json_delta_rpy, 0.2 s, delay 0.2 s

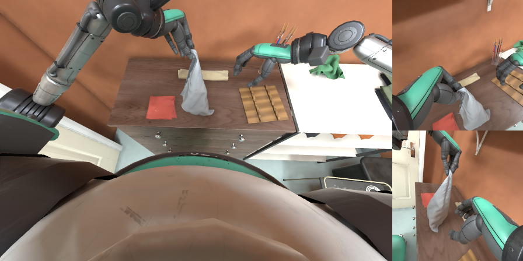R 414 -118 385, -11 35 -93, 59 77 22, 44, tips 15 17 124, 21 76 125, 4 76 125, -12 77 121, -27 78 109. L 430 60 454, 8 -39 -92, -100 2 -9, 0, tips 14 -37 126, 22 -49 125, 4 -48 126, -12 -47 122, -28 -49 109. Base. Head 6 66. Camera 72 6 721, 38 4 -92, 10 -99 0

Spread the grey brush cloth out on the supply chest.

{"right": {"position": {"x": -0.4, "y": -3.3, "z": -2.7}, "rotation": {"roll": 3.8, "pitch": 2.9, "yaw": -4.0}}, "left": {"position": {"x": 0.5, "y": -1.6, "z": 2.2}, "rotation": {"roll": 0.4, "pitch": 0.1, "yaw": 0.0}}}
